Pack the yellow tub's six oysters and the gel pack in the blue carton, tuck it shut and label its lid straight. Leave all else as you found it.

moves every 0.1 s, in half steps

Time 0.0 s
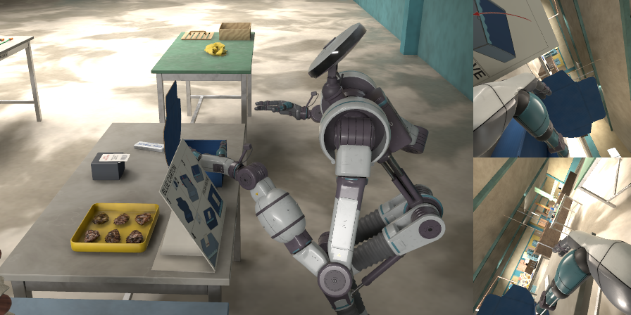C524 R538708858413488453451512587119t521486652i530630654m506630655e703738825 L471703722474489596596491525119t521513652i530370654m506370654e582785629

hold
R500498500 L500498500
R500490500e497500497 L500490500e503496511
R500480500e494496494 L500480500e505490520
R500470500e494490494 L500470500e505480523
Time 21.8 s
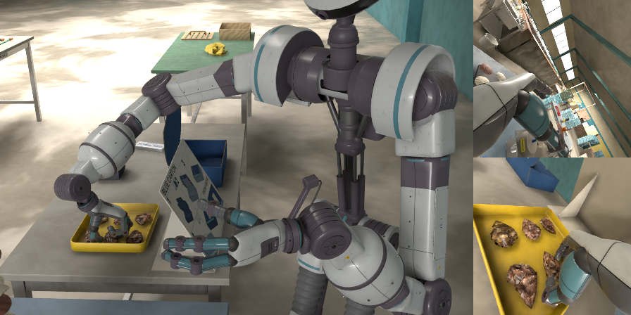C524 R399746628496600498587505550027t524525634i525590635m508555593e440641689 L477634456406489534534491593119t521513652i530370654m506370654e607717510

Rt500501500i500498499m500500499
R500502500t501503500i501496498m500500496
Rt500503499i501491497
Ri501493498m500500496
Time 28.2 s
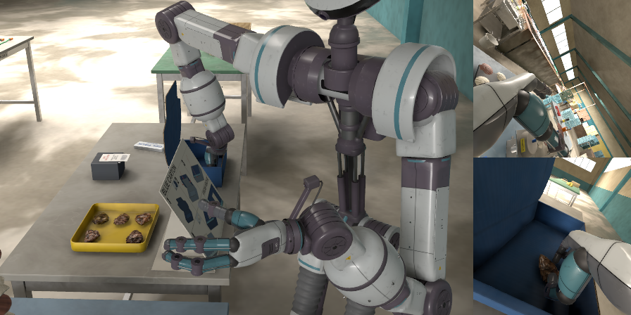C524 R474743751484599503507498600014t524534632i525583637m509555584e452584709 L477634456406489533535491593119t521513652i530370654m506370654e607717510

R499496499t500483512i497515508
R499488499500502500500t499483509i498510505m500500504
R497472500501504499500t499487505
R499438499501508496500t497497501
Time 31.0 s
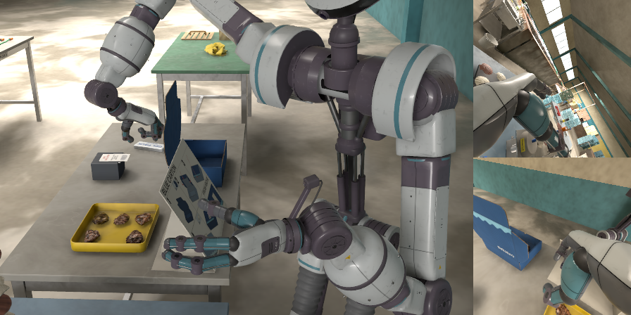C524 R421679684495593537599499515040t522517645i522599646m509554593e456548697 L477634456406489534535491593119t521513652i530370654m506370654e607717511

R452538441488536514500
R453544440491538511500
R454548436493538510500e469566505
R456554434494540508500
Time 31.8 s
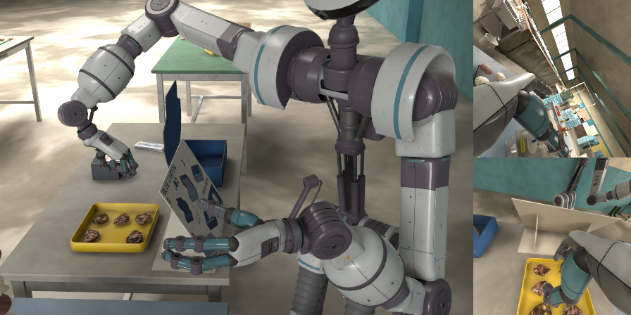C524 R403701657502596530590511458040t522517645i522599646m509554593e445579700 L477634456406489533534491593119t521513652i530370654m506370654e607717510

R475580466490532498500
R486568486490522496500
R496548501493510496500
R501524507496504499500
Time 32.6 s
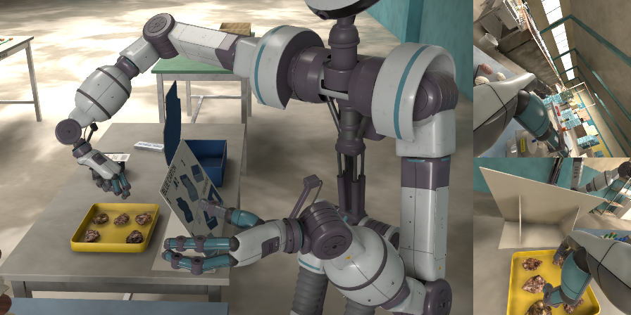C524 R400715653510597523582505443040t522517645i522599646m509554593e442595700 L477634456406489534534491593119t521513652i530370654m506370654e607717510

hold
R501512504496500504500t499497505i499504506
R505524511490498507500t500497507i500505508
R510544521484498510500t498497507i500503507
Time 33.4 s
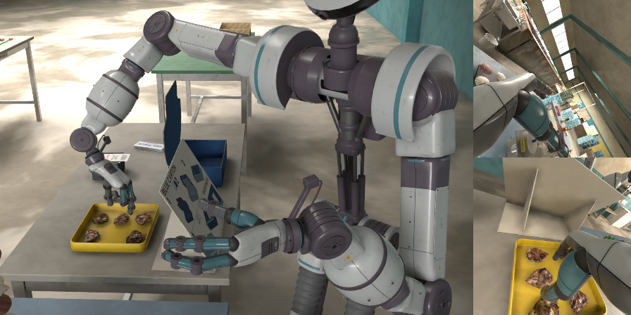C524 R402731658498600506582505443047t522512654i521604655m509554593e443593701 L477634456406489534535491593119t521513652i530370654m506370654e607717510

R503558506t499499500
R500540500
R500530500t499500500
R500514500500500500500
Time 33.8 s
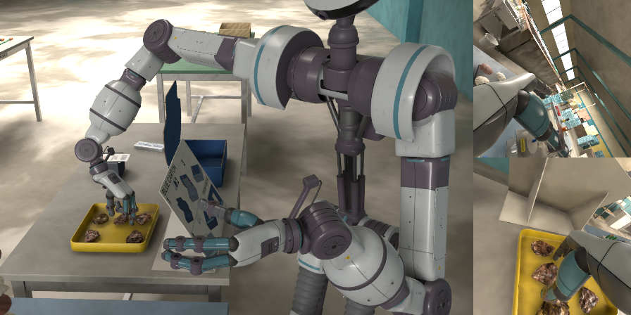C524 R402740659496600503582505443048t522511653i521604655m509554593e443600701 L477634456406489534534491593119t521513652i530370654m506370654e607717510

R501506499
hold
hold
hold
R499512501t500502497i500497494
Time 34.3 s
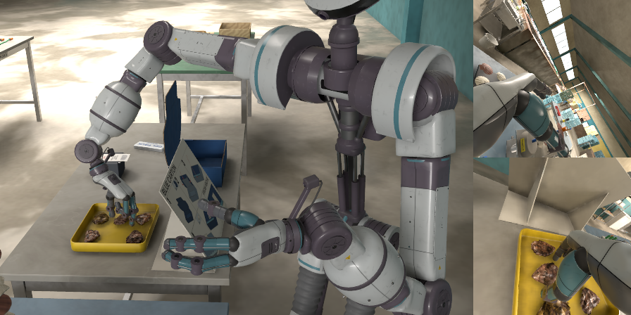C524 R402741658496600502582504443047t522512653i521603655m509554593e443600701 L477634456406489534535491593119t521513652i530370654m506370654e607717510

R499518501t501506490i502494488
R499526501t502510483i503490484
R497524500t502509483i503490486
R499516499t501508489i502491492
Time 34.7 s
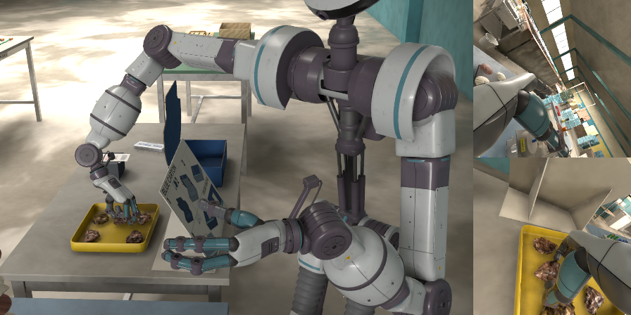C524 R402745659496600503582505443031t524522638i524593638m509554593e442604701 L477634456406489534535491593119t521513652i530370654m506370654e607717510

Rt501506495i501495498
R500502500t500506498i499501502m500500499
Rt500506498i499501502m500500496
Rt501507498i500498501
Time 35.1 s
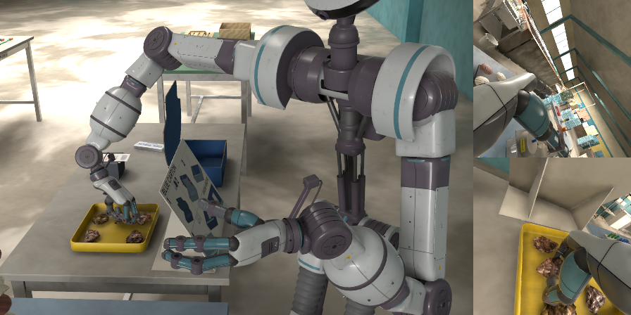C524 R402746658496600503582505443024t524527633i525589636m509554592e442605701 L477634456406489534535491593119t521513652i530370654m506370654e607717510

Rm500500496
Rt500508499i501494496m500500496
Rt500508499m500500496
Rm500500496
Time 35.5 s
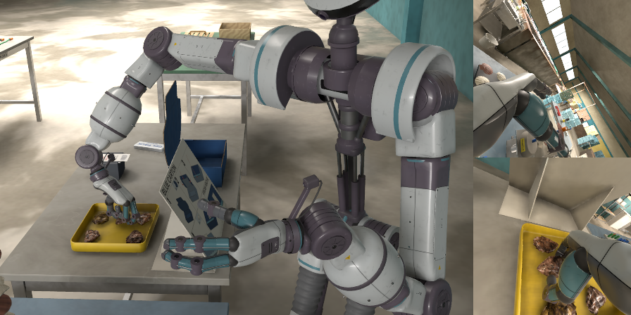C524 R402746658496600503582505443021t525530634i525588635m509555586e442605701 L477634456406489534534491593119t521513652i530370654m506370654e607717510

Rm500500496
hold
Rm500500496
hold
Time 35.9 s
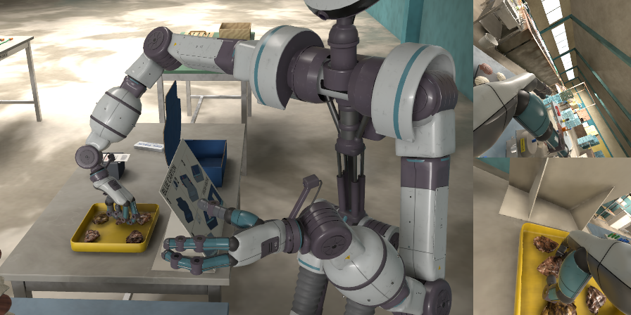C524 R402746658496600503582505443021t525530634i525587634m509555583e442605701 L477634456406489534535491593119t521513652i530370654m506370654e607717510

R500498500m500500497
R500494500t499505498i500498499m500500498
R500482500501496501500
R501466501504490504500
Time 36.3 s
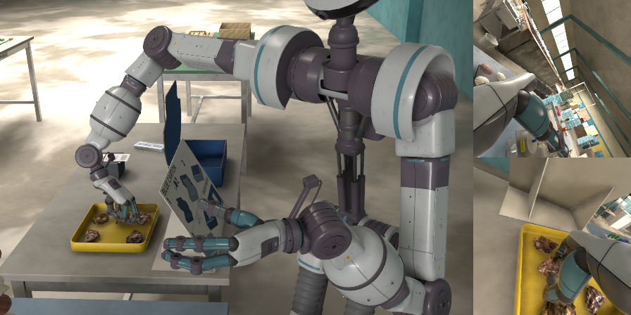C524 R402745659495600503583506444021t525530634i525588634m509556579e442604701 L477634456406489534534491593119t521513652i530370654m506370654e607717510

R501438499508484506500m500500499
R504414499511480506500
R507394504513476504500t500506498i501496499
R511388512516474502500t500507498i501495499e511396492
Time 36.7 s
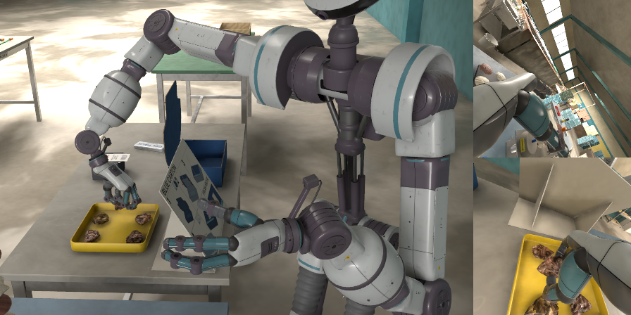C524 R402729659490599509589513457021t525530634i525588635m509556579e444589701 L477634456406489533534491593119t521513652i530370654m506370654e607717510

R518384519517476500500t500507497
R521386524518480496500
R524388530519482493500t500508497
R526392533519484493500
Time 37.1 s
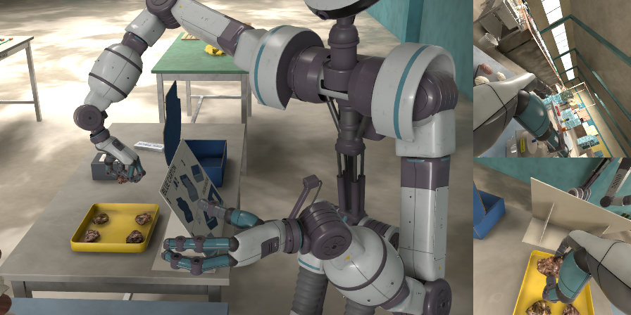C524 R406709663488598518594517471021t525530634i525587635m509556579e448568699 L477634456406489533534491593119t521513652i530370654m506370654e607717510

R528394537520484492500e527406479
R532396542521484490500e527408474
R537402547520484489500e532412475
R547412555519484488500e537418478
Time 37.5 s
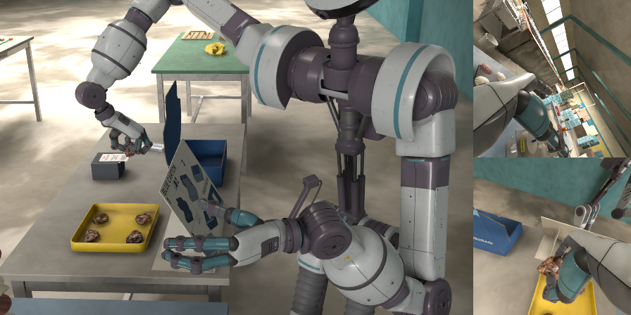C524 R413685673490595531598515486021t525530634i525587635m509556579e454549694 L477634456406489533534491593119t521513652i530370654m506370654e607717511

R557426567519482488500e539424479
R565444576516480488500e540432481
R572460583514478486500e538442485
R575476586512478486500e534452486
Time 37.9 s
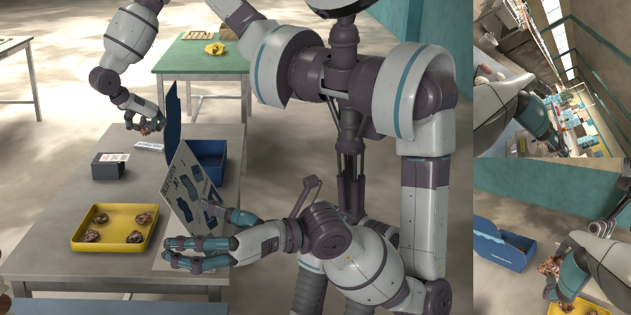C524 R425672688492592539600508502021t525530634i525587635m509556579e463534691 L477634456406489534535491593119t521513652i530370654m506370654e608717511

R578488589510478485500e530460488
R579496588507478485500e526468489
R579504588507478485500e520474489
R579508588506478486500e516480490
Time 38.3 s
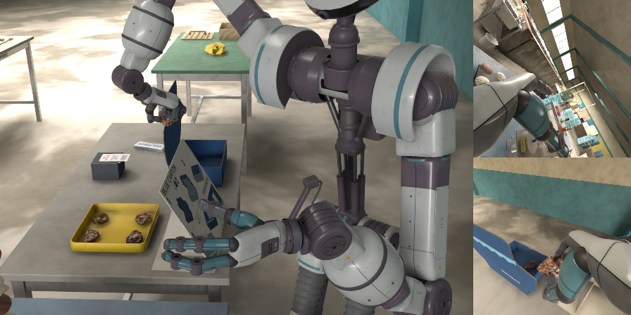C524 R441670705494590543598498518021t525530634i525587635m509556579e469527689 L477634456406489534535491593119t521513652i530370654m506370654e607717510

R581514586506478486500
R581518586506478486500
R581524586505478485500
R579528588503478486500
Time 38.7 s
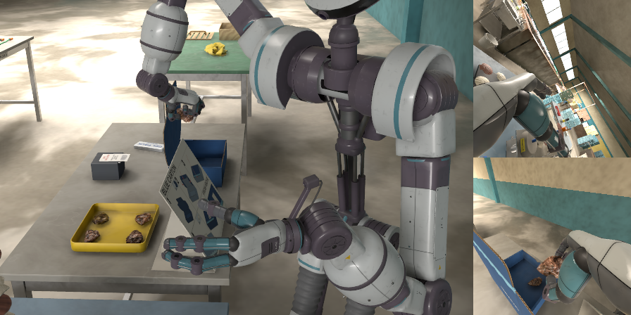C524 R457674723496589545594488533021t525530634i525587635m509556579e470525688 L477634456406489534535491593119t521513652i530370654m506370654e607717510

R578530586503478486500
R578530586503478486500
R579532585503476486500
R574532579503478489500
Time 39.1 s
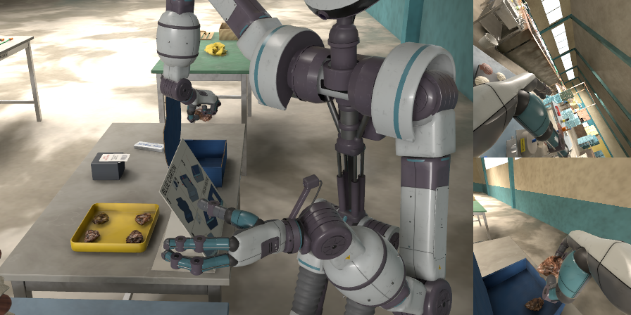C524 R471679738497589545587480545021t525530634i525587635m509556579e467529689 L477634456406489534535491593119t521513652i530370654m506370654e607717510

R549522550502486493500
R519510523
hold
R500500500t500506498i500497499
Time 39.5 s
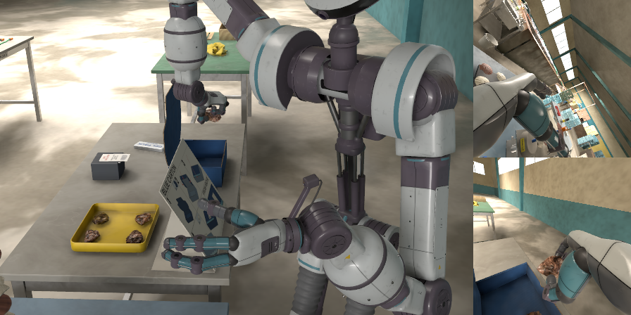C524 R479682747497589545582477552021t525530634i525587635m509556579e464532690 L477634456406489534535491593119t521513652i530370654m506370654e607717510

R500500500501500499500
R515508519503494497500
R542524552503482494500e484534518
R562538576503472492500e480556534
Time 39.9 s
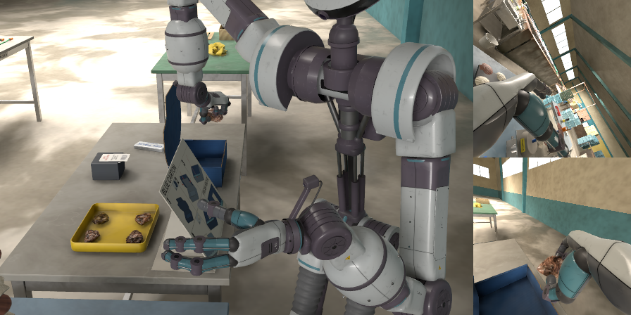C524 R481683749497589546580475554021t525530634i525587635m509556579e462535691 L477634456406489534535491593119t521513652i530370654m506370654e607717510

R568546585506466492500e479572545
R561548580509462494500t500507497i501496498e482582551
R547548569509460497500t500508497e486588549
R529546550508460500500
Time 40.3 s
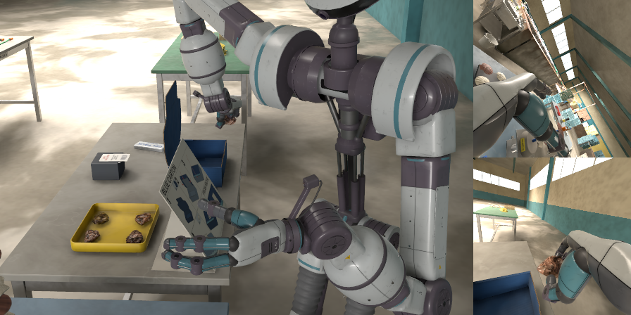C524 R494693767489587548561468572021t525530634i525587634m509556579e459550701 L477634456406489534535491593119t521513652i530370654m506370654e607717510

R509544536508460506500
R491542520510460510500
R474538505508462514500
R461536491507462516500
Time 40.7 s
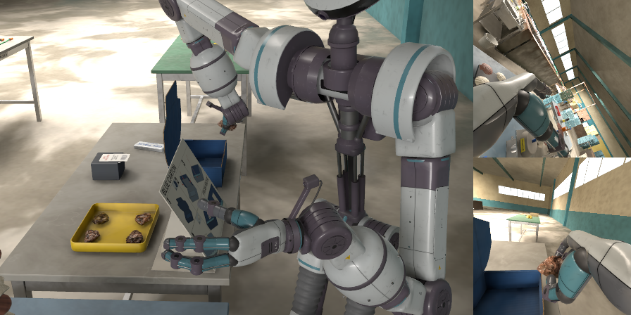C524 R492701772471583547541466585021t525530634i526587634m509556579e456567707 L477634456406489534535491593119t521513652i530370654m506370654e607717510

R448534481507464519500e493572518
R440532472508464520500
R431530466508464523500
R426532463505464523500
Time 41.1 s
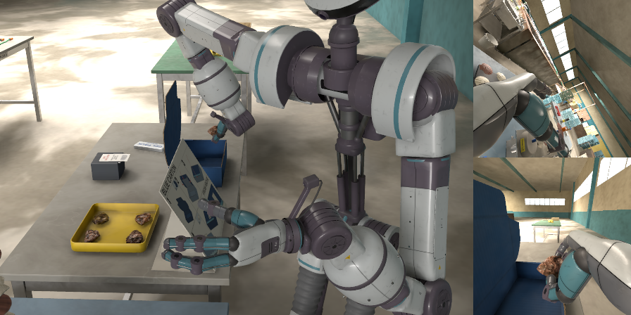C524 R480707767450576541523466591021t525530634i526587634m509556579e453580709 L477634456406489534535491593119t521513652i530370654m506370654e607717510

R419534459502464523500
R416540456502462520500
R413546456501462516500
R412556457497464508500
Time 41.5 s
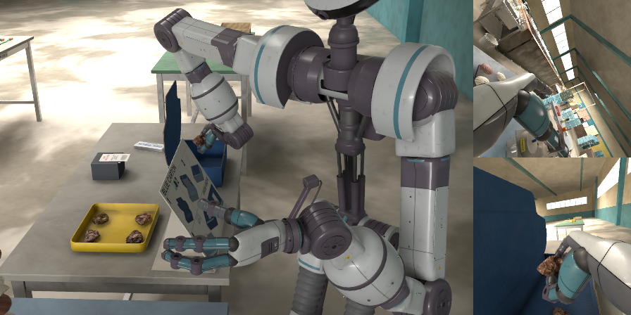C524 R465714760434569529506466594021t525530634i526587634m509556579e451593709 L477634456406489534535491593119t521513652i530370654m506370654e607717510

R413562462490468498500
R428566469486474486500
R454562481485484473500
R475558491485494464500e507466504
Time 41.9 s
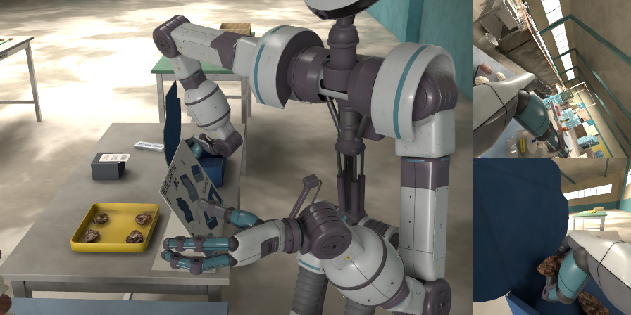C524 R448729752435575509485475596021t525530634i526587634m509556579e450596709 L477634456406489534535491593119t521513652i530370654m506370654e607717510

R487550498485500462500e511460506
R492546500485502462500
R496544504485502462500
R493538501488502467500
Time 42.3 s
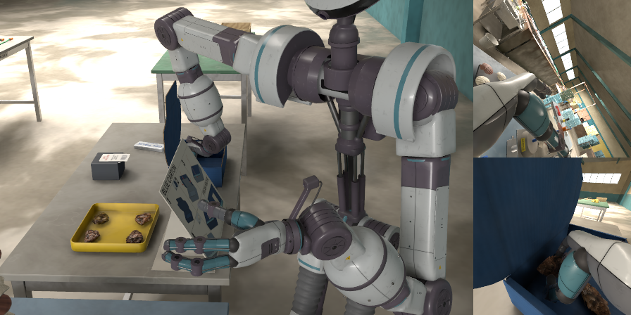C524 R447739751453588502481488597021t525530634i526587634m509556579e451589709 L477635456406489534535491593119t521513652i530370654m506370654e607717511

R496530501491502473500
R499520501495502483500
R499508501496500490500
R500504500t500507497i500497499
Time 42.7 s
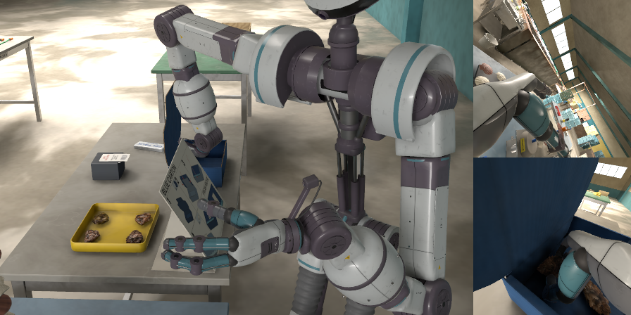C524 R447745751468595496481498598021t525531634i526587634m509556579e451587709 L477634456406489534534491593119t521513652i530370654m506370654e607717510

Rt500506498i500498500
hold
hold
Ri500497499
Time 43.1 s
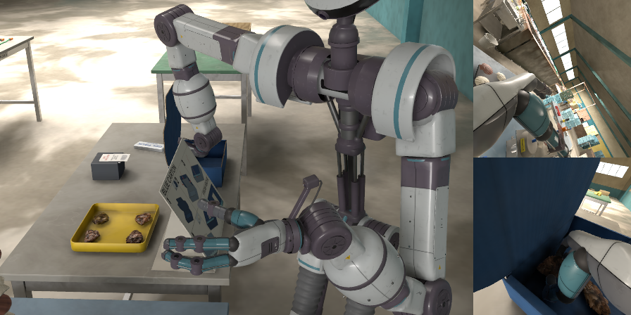C524 R447745751469595496481498598021t525531634i525588635m509556579e451587709 L477634456406489534534491593119t521513652i530370654m506370654e607717510

Rt500504498i500498499
R500500500t500501500i500499500
R500498500t500499500i500501500
R501494501
R503488500t500499500i500501500
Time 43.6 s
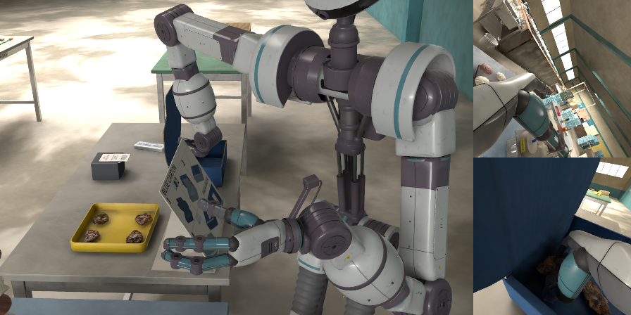C524 R447744751469595496481498598023t525529634i525589635m509556579e451587709 L477634456406489534534491593119t521513652i530370654m506370654e607717510

R503476500499504501500t500499500i500501500
R503462500496510504500t500496501i500503500
R503434500493520510500t498492504i498507506m500499504
R504410499491526514500t497486509i497509510m500500507e531408501
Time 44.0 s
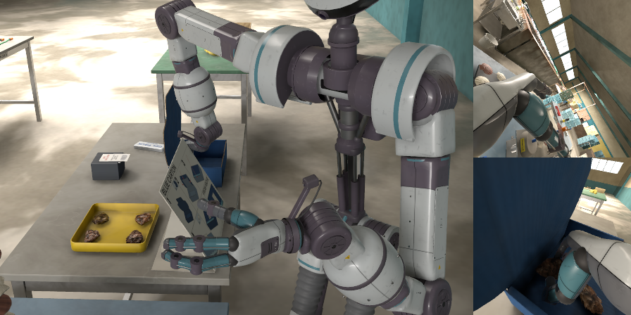C524 R447737751466594496488500599028t525526636i524593637m509555579e453579709 L477634456406489533534491593119t521513652i530370654m506370654e607717511

R507394490494532514500t496489510i497508511m500500507e537392495
R510392482498536510500t497496505i499503505m500500508e536390485
R510398470506538506500t499501502m500500507e522398471
R509408461511536500500m500499506e511412459
